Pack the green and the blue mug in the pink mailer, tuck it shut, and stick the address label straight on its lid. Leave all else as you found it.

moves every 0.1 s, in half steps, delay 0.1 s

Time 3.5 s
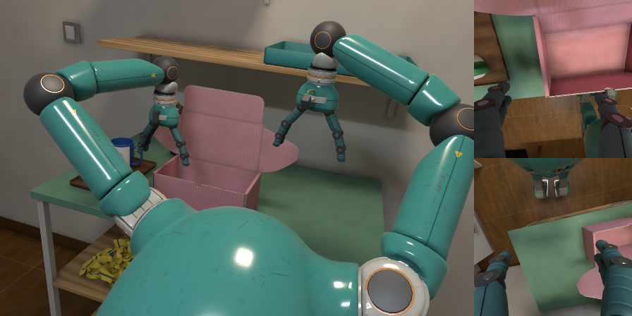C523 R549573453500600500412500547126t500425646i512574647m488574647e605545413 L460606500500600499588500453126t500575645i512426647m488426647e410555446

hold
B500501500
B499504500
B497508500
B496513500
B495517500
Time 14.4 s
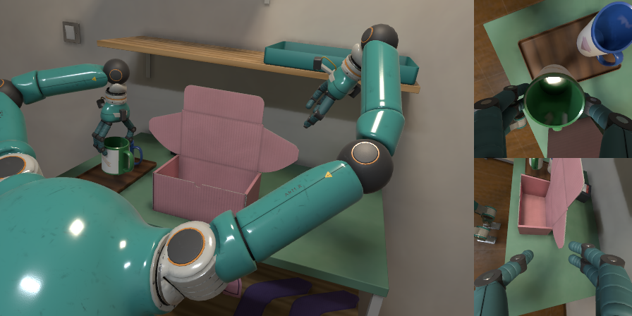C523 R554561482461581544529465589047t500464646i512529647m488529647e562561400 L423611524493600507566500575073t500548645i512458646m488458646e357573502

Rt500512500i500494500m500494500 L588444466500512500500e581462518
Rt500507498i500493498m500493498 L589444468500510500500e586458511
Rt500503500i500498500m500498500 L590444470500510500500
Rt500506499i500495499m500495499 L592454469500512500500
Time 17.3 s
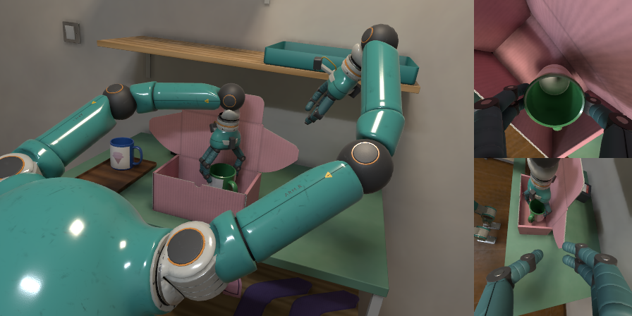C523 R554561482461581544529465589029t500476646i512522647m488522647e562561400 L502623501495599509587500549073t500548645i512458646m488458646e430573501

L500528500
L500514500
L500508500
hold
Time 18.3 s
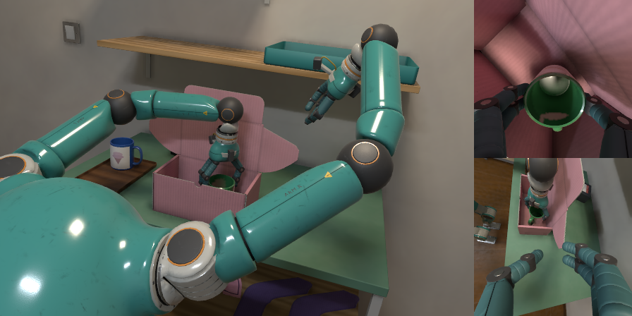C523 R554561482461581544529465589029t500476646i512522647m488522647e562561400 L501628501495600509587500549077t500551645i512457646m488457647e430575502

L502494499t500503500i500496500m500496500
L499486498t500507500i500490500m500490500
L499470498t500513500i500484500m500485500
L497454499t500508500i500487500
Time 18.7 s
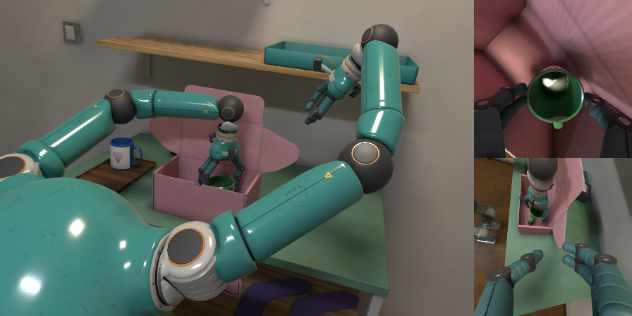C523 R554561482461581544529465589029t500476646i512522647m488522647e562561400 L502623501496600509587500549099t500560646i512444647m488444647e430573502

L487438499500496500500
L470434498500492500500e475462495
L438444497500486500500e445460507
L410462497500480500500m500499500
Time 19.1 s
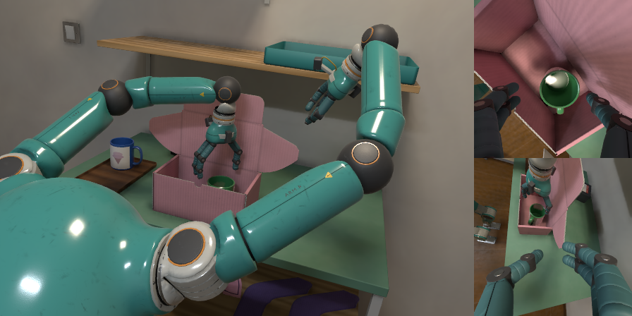C523 R554561482461581544529465589029t500476646i512522647m488522647e562561400 L495612500495599509584499554104t500561645i512440647m488440647e423566501

L388480501500474500500
L380490507500470500500
L378498515499470503500
L378504522499472503500
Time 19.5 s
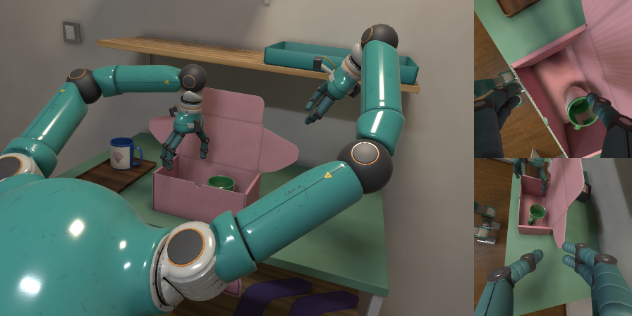C523 R554561482461581544529465589029t500476646i512522647m488522647e562561400 L469609502494599508571499570105t500562645i512440647m488440647e399564507

L382508532498472501500
L383510541498470501500e386512498
L388512552498470501500e394516491
L395512562501472502500e403522487
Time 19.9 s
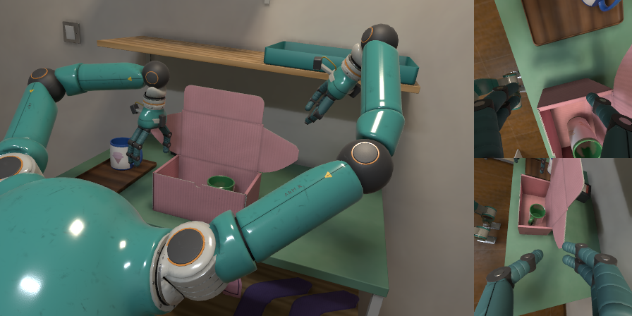C523 R554561482461581544529465589029t500476646i512522647m488522647e562561400 L440611512492600506552499586105t500562645i512440647m488440647e374567506

L402514574501474502500e419526486
L412512581498476501500e436524487
L430510594498478501500e461518492
L448510606501480502500
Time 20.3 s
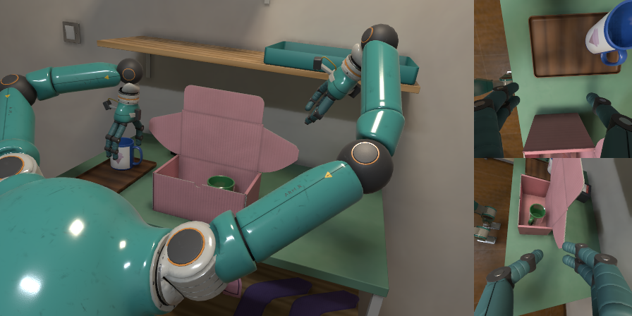C523 R554561482461581544529465589029t500476646i512522647m488522647e562561400 L423613531491600504536500593105t500562645i512440647m488440647e360572504

L459508616501480502500
L465506618501482502500
L470504615503484501500
L474506606503486501500
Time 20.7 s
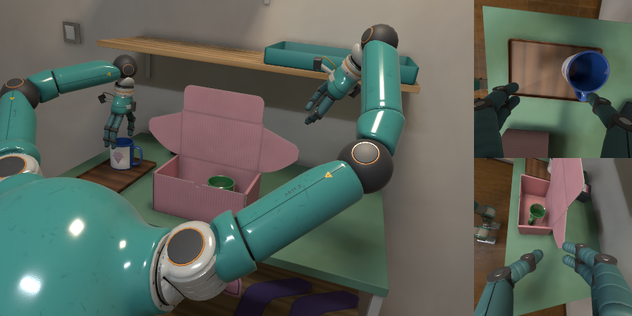C523 R554561482461581544529465589029t500476646i512522647m488522647e562561400 L416614553490599502524500597105t500562645i512440647m488440647e364575507

L480504580503488501500
L489502553503492501500
L496500527
hold
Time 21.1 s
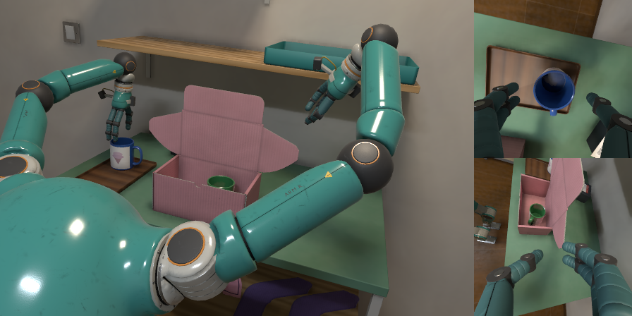C523 R554561482461581544529465589029t500476646i512522647m488522647e562561400 L412615565490599502518500598105t500562645i512440647m488440647e371576509

hold
hold
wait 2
L502500499
L503500501
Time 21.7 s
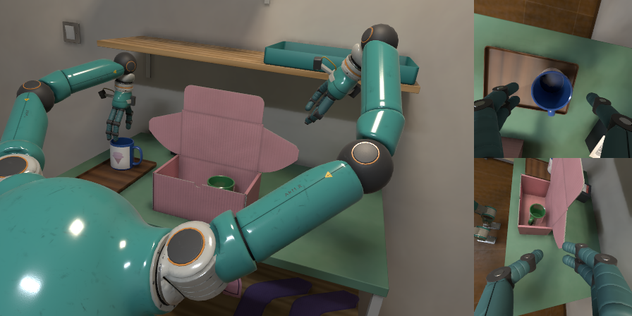C523 R554561482461581544529465589029t500476646i512522647m488522647e562561400 L412615566490599503518499598105t500562645i512440647m488440647e371576509

hold
hold
hold
L501510497t500491500i500508500m500508500
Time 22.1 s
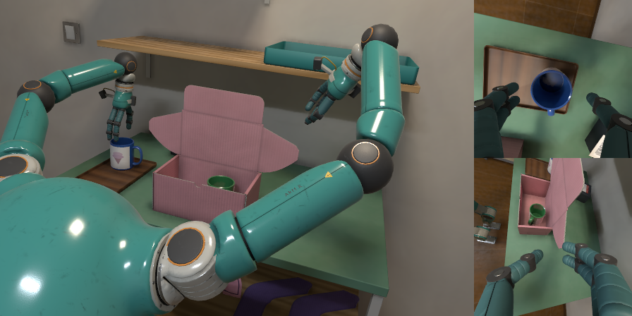C523 R554561482461581544529465589029t500476646i512522647m488522647e562561400 L413615566490599503518499598105t500561645i512440647m488440647e371576509

L504520495t500488500i500512500m500512500
L504532495t500489500i500512500m500511500
L504542495499500498500t500493500i500512500m500512500
L502546496t500496500i500512500m500512500
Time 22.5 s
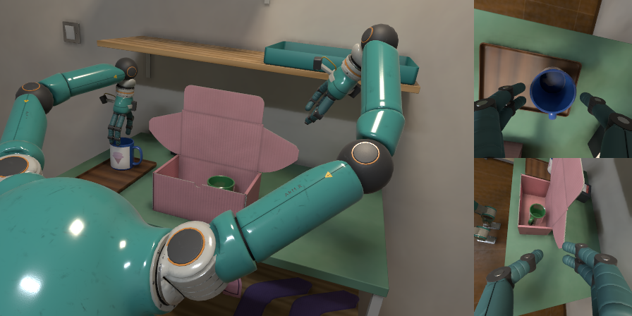C523 R554561482461581544529465589029t500476646i512522647m488522647e562561400 L413622565490599502518499598080t500550645i512453647m488452647e369578509

L501544497t500496500i500505500
L501534497t500504500i500501500m500500499
L500522500t500491500i500508499m500506499
Lt500477498i500517498m500515498
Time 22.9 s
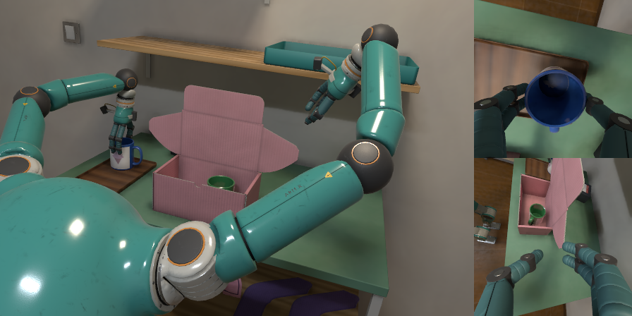C523 R554561482461581544529465589029t500476646i512522647m488522647e562561400 L414629564490599502518500598077t500552645i512457646m488458646e367581510

Lt500467496i500523497m500522497
Li500523497
Lt500465494i500528495m500526496
Lt500466494
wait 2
L500492500e503488498
L501478494500502500500
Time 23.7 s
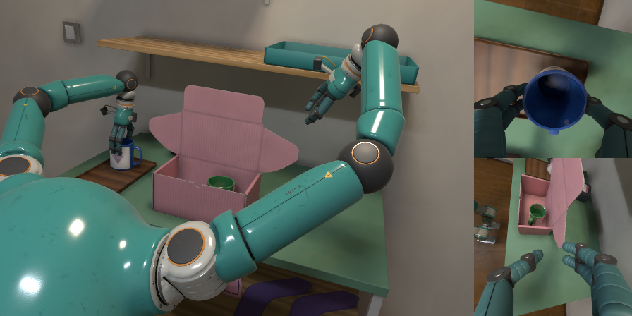C523 R554561482461581544529465589029t500476646i512522647m488522647e562561400 L413629564490599502518500598074t500549645i512458646m488459646e367580510

L504456481500506500500
L509442463500512500500
L515434440500518500500
L519430423500524500500
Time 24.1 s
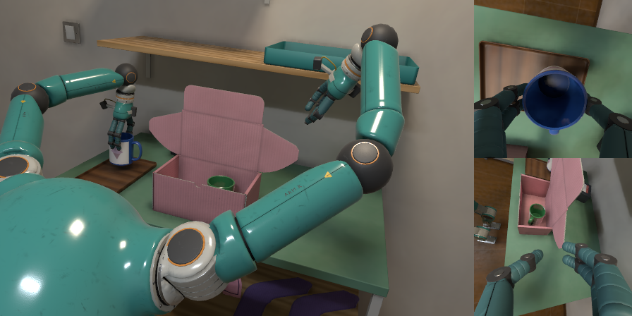C523 R554561482461581544529465589029t500476646i512522647m488522647e562561400 L416618556490599503527500596074t500549645i512458646m488459646e365576507

L525430414500526500500
L528434412500526500500
L535438410500528500500
L540440412498528501500
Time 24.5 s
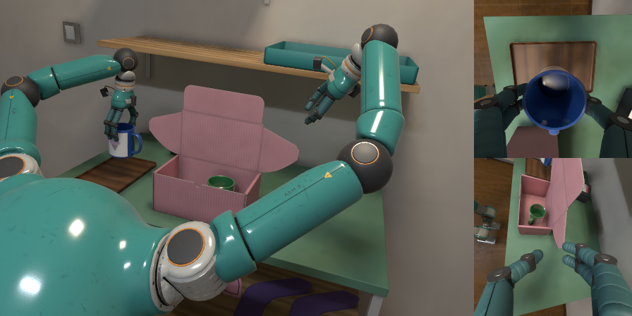C523 R554561482461581544529465589029t500476646i512522647m488522647e562561400 L421605540491599505543499590074t500549645i512458646m488459646e363571504

L550446415498526501500e526468495
L563450421500526500500e538464496
L575460432500524500500e556468502
L588468440497524499500e573472505
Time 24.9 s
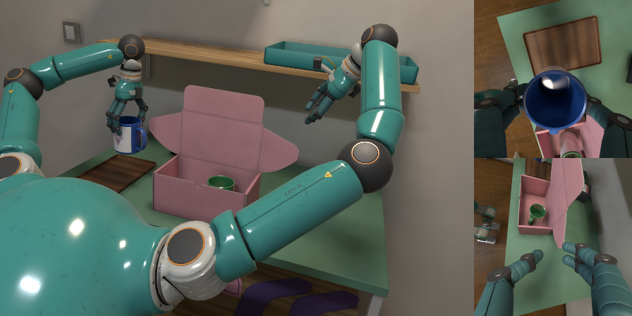C523 R554561482461581544529465589029t500476646i512522647m488522647e562561400 L435593520492599507562499578074t500549645i512458646m488459646e371564504

L596476446497524499500e582472501
L599482450500524500500
L600496459500524500500
L602508469499526498500
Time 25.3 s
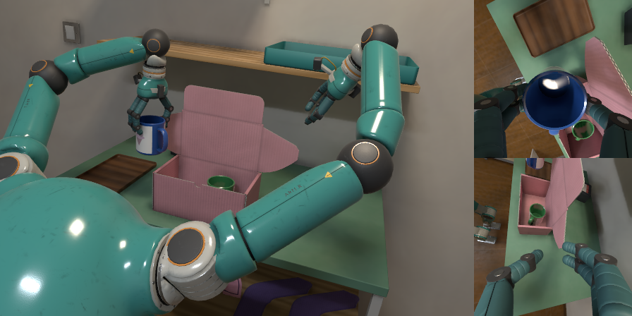C523 R554561482461581544529465589029t500476646i512522647m488522647e562561400 L456590510492599508575500566074t500549645i512458646m488459646e391559504

L601522482500526500500
L593526489500526500500
L571522492502520499500
L546514494501512497500
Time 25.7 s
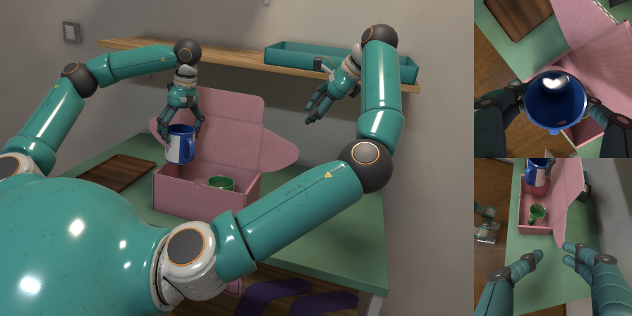C523 R554561482461581544529465589029t500476646i512522647m488522647e562561400 L475595507493599509585501552074t500549645i512458646m488459646e408560503

L521506499499506498500
L506500501
hold
L499498498502500499500
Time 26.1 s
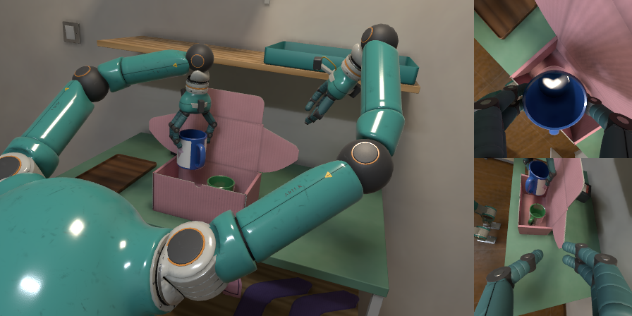C523 R554561482461581544529465589029t500476646i512522647m488522647e562561400 L479596507494599509587501548074t500549645i512458646m488459646e411561503

hold
hold
hold
hold
L498504504
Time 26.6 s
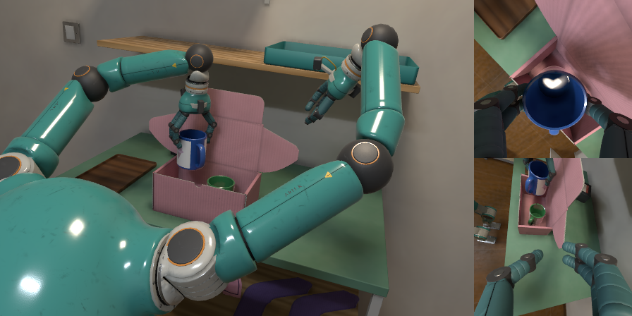C523 R554561482461581544529465589029t500476646i512522647m488522647e562561400 L479596506495599509588500548074t500549645i512458646m488459646e410561503

L497514509
L495534510500498500500e489510509
L494552509e484516513
L496566505
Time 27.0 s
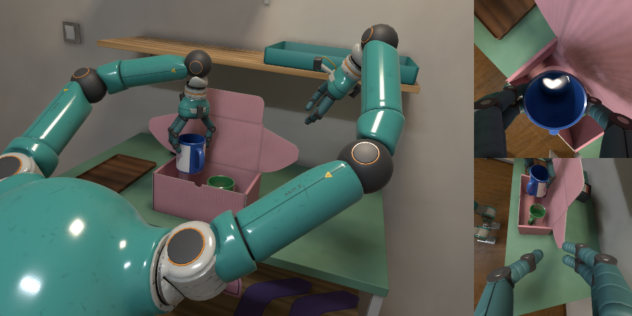C523 R554561482461581544529465589029t500476646i512522647m488522647e562561400 L478604508495599509587500549074t500549645i512458646m488459646e408563505

L499576503
L501578502
L500574500
L500562500
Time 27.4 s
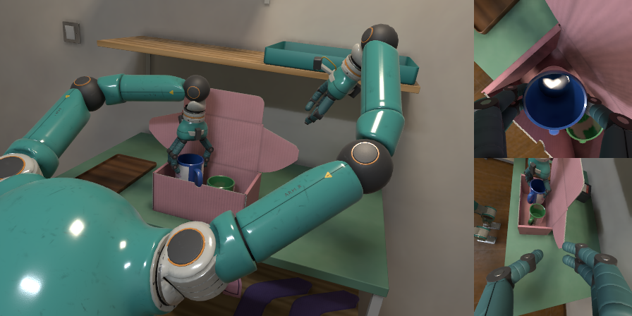C523 R554561482461581544529465589029t500476646i512522647m488522647e562561400 L478623509495599509587500549073t500549645i512458646m488459646e406571509

L500548500
L500534500
L502522499
L500512500
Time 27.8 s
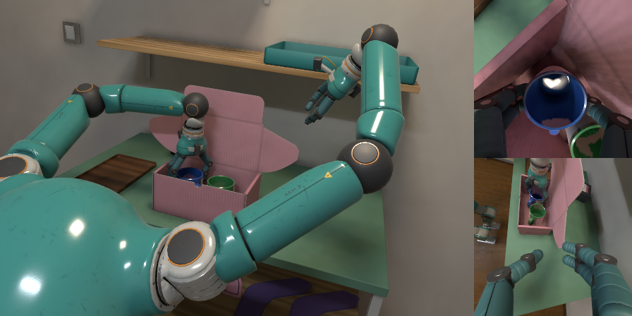C523 R554561482461581544529465589029t500476646i512522647m488522647e562561400 L478629509495599509587500549073t500549645i512458646m488459646e406575511

L500506500
hold
hold
R486496512 L499506498t500483499i500514499m500514499
R467490526 Lt500501500i500501500m500501500
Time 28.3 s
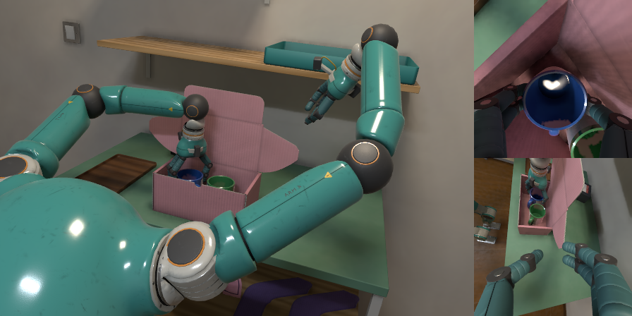C523 R554561482461581544529465589029t500476646i512522647m488522647e561561401 L478630509495599509587500549074t500549645i512458646m488459646e406575511

R444482546 L500504500t500501500i500499500m500499500
R425476561 L500502500t500502500i500497500m500497500
R413474571e452468558 L500498500t500502500i500496500m500496500
R406474576 L498490501t500507500i500490500m500489500
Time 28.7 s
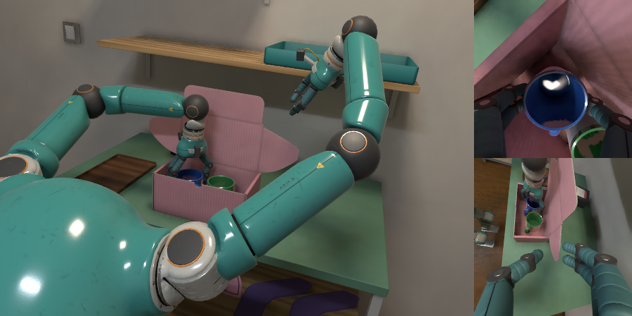C523 R538556495461581544529466589029t500476646i512522647m488522647e554556412 L478630509495599509587500549080t500552645i512455646m488456646e406575511

R402476576 L500474500t500508500i500490500m500489500
R402484574 L497458499t500503500
R406492569502502499500 L492438498501498497500e491468489
R414502561 L483422499499498496500t500498500m500499500e475462488
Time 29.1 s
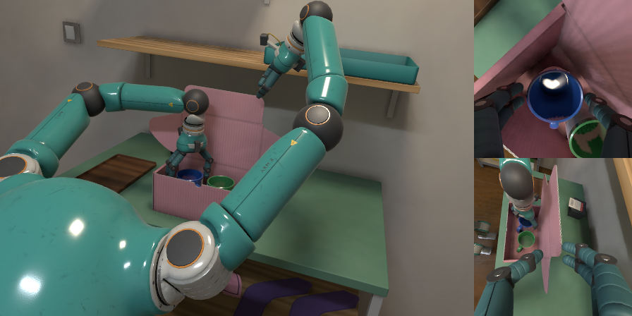C523 R519552509461581544529466589029t500476646i512522647m488522647e539551426 L477623509495599509587500549095t500558645i512446646m488446646e405571509

R431508545 L461412499500496488500
R456510528 L438412500498494482500
R478504514 L421414504498492475500
L413422509497492473500
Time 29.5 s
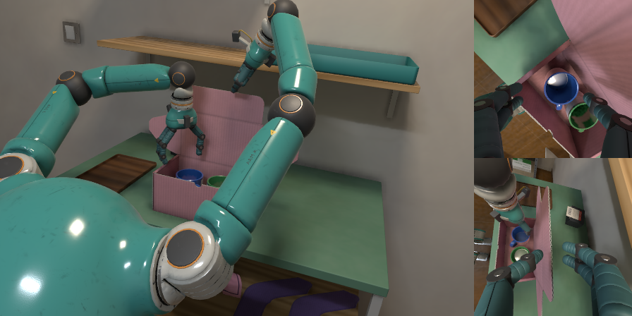C523 R506554517462581544529465589029t500476646i512522647m488522647e532551432 L467604509506599509585491552094t500556645i512445646m488445646e388565508

L411426525497490471500
L416434543497490471500
L423444562497490471500e404516477
L432456578497490471500e421518478
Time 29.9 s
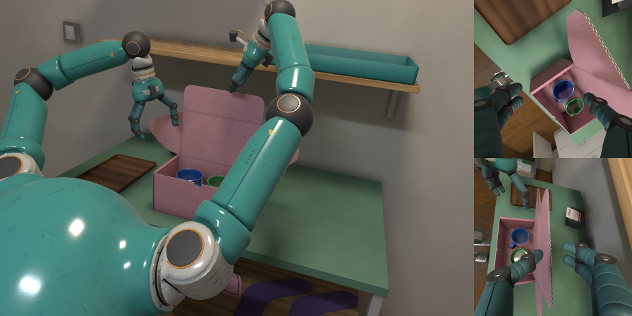C523 R505553517462581545530465589029t500476646i512522647m488522647e532551432 L449588516527596508576473559094t500556645i512445646m488445646e365567503

L446472593496492472500
L461490602497492473500
L477504611499490472500
L488514613499490472500
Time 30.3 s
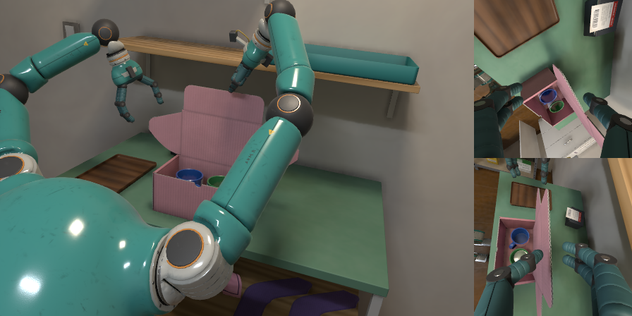C523 R506554517462581545530465589029t500476646i512522647m488522647e532551432 L439583536547588508565459564094t500556645i512445646m488445646e355573502

L501518597497488466500
L514518577498486461500
L518514550499486465500
L519510526499490472500
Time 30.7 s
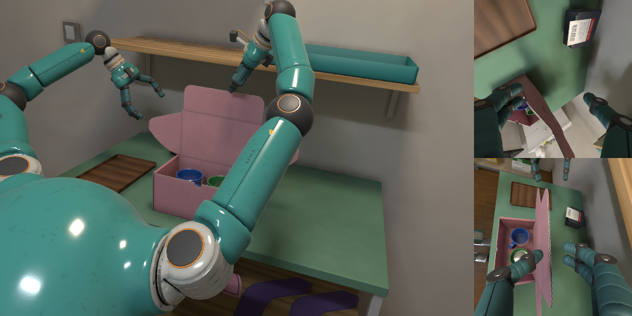C523 R506554517462581544530465589029t500476646i512522647m488522647e532551432 L440587556567573512546446570094t500556645i512445646m488445646e353579503

L513504508499494484500
hold
hold
hold
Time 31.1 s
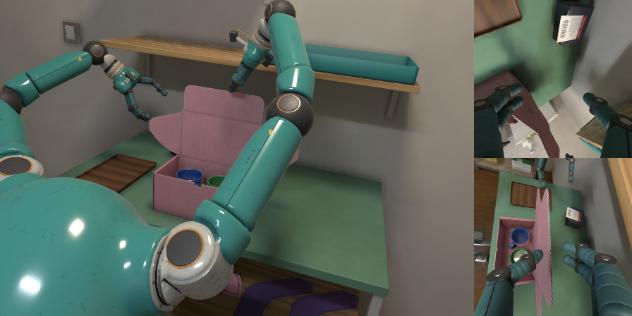C523 R506554517462581544530465589029t500476646i512522647m488522647e532551432 L443587558574566514538443572094t500556645i512445646m488445646e351580502

R500510500t500505500i500496500m500496500 Lt500495500i500505500m500505500
R500520500498498501500i500495500m500495500 Lt500488500i500513500m500512500
R500532500t500505500i500495500m500495500 Lt500488500i500513500m500512500
R498540501t500505500i500495500m500495500 Li500513500m500512500
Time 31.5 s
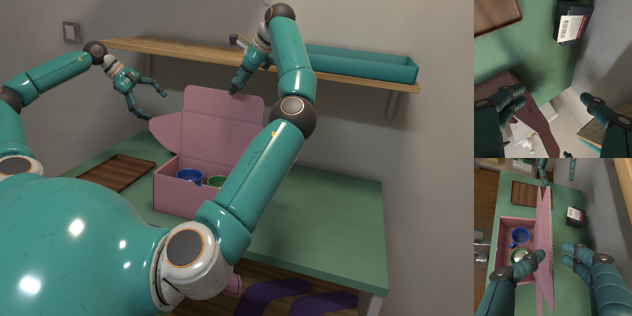C523 R505558517461581544529466589020t500481646i512518647m488518647e536553431 L443587558574566514538443572075t500547645i512455646m488454646e351580502

R500538500t500505500i500495500m500495500 Lt500496500i500505500m500505500
R500530500t500505500i500495500m500495500 Lt500496500i500505500m500505500
R500520500t500505500i500495500m500495500 Lt500494500i500504500m500505500
R500510500t500505500i500495500m500495500 Lt500498500i500502500m500503500
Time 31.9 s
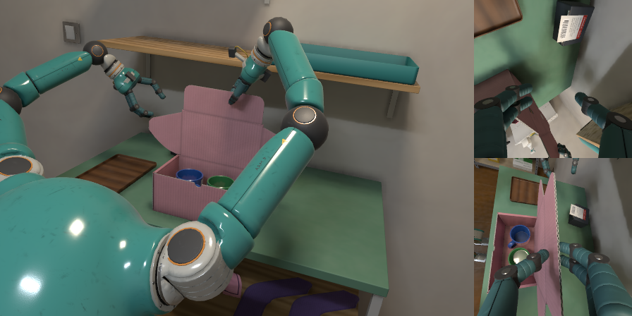C523 R505564517461581544529466589009t500487646i512513647m488513647e541556430 L443587558574566514538443572062t500541645i512462646m488461646e351580502

R500504500t500505500i500494500m500495500 Lt500490499i500509499m500509499
Rt500505500i500494500m500495500 Lt500497500i500502500m500502500
Rt500501500i500499500m500494500 Lt500489499i500508499m500508499
Rt500505497i500495497m500497498 Lt500502501i500497501m500497501
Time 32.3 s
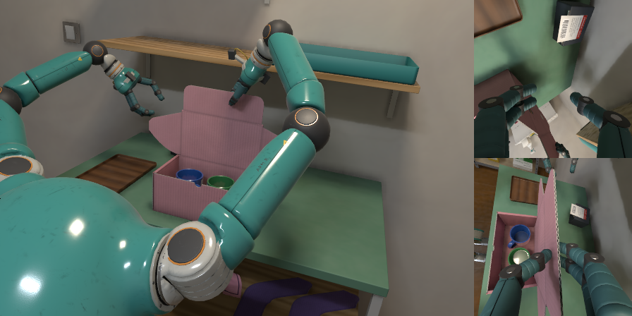C523 R505565517461581544529466589001t500490646i512510648m488507647e541557430 L443587558574566514538443572047t500532645i512468646m488468646e351580502

Rt500514493i500487494m500491495
Rt500523487i500481490m500485491
R502500499502500499500t500524486i500480490m500484492 Lt500502500i500498500m500498500
R499500496508500497500i500479490m500484492
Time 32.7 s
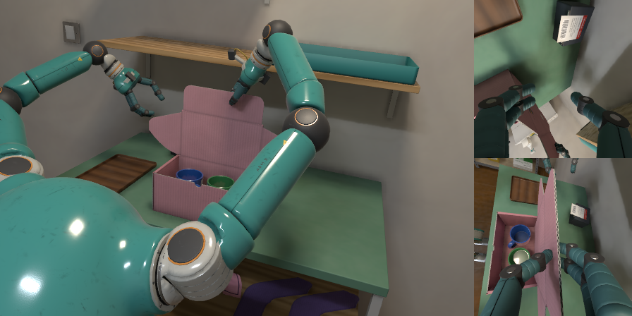C523 R505565517462581544529466589000t500493645i512509647m488506646e541557430 L443587558574566514538443572056t500537646i512464647m488464647e351580502

R498500489516500495500
R496502479528498491500
R493506471537500488500
R491510465543500486500
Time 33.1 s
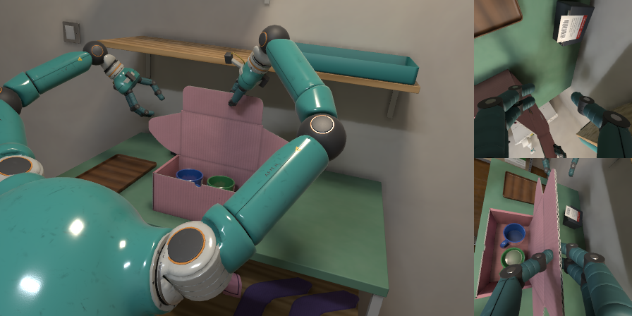C523 R504566514466574559526448581000t500493644i512510647m488506646e551558420 L443587558574566514538443572056t500537646i512464647m488464647e351580502

R491514465547500484500e559532430
R493518467548500483500t500521488i500477488
R493522467548500483500
R494526468548498483500
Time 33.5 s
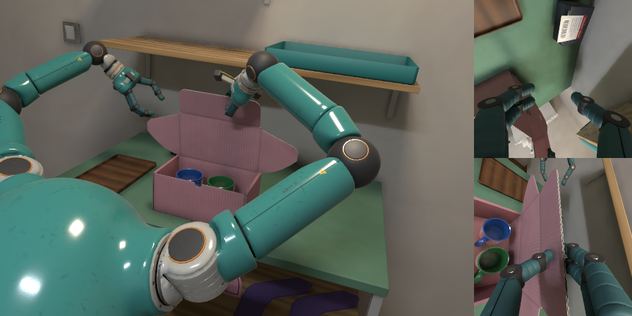C523 R502568507474551582519420556000t500494644i512512648m488506646e562564405 L443587558574566514538443572056t500537646i512464647m488464647e351580502

R495530474548498483500i500474487
R497534481548500483500
R497540485548500483500
R499542491547500484500t500519489i500473485e528570499
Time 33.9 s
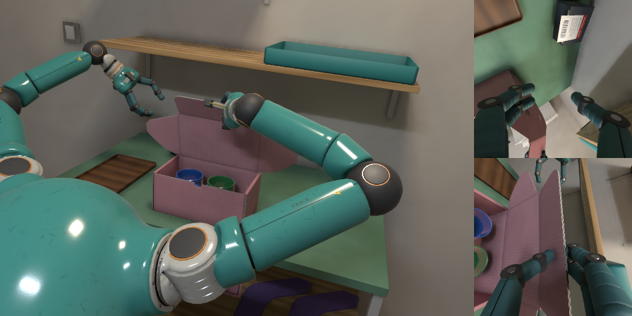C523 R500572502478520595508403522000t500495643i512512648m488507646e568572396 L442587558574566514538442572056t500537646i512464647m488464647e351580502

R501542494547500484500e524588515
R502542499547502484500e520590520
R504540502548502483500 L501502502
R504536507550500484500
